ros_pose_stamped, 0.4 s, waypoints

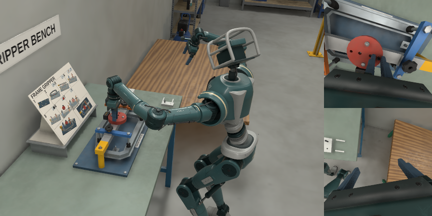R 477 -340 255, 40 -4 -92, 61 -73 30, 110. L 480 444 165, -1 1 -100, -37 93 1, 16. Base. Camera -434 1545 1086, 43 -74 -51, -85 -52 5
right_pose: {position: {x: 0.4769, y: -0.3404, z: 0.2546}, orientation: {x: 0.913, y: 0.353, z: 0.184, w: 0.093}}
right_gripper: {position: 0.1100}
left_pose: {position: {x: 0.4803, y: 0.4442, z: 0.1648}, orientation: {x: 0.191, y: -0.982, z: -0.007, w: 0.002}}
left_gripper: {position: 0.0156}
base: {forward: 0.0000, left: 0.0000, turn_left: 0.000}

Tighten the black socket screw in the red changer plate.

right_pose: {position: {x: 0.4768, y: -0.3404, z: 0.2546}, orientation: {x: 0.913, y: 0.353, z: 0.184, w: 0.093}}
left_pose: {position: {x: 0.4801, y: 0.4443, z: 0.1656}, orientation: {x: 0.593, y: -0.805, z: -0.008, w: 0.001}}
